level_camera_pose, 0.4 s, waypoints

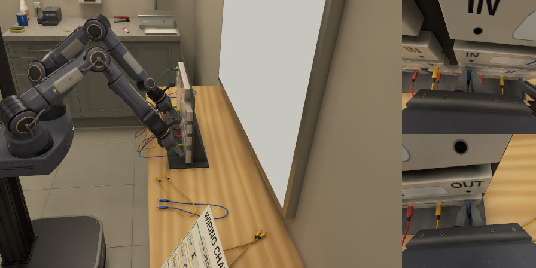R -55 891 1330, 58 81 10, 16 1 -99, 11. L -80 815 1524, 63 77 9, 13 0 -99, 10. Base. Camera 950, 2 51 86, 100 -4 0
R486723583558581510516501401011 L480704631563577509513500401010 B500500500

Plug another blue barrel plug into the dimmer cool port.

R486723582558581510516501401027 L480704631563577509513500401030
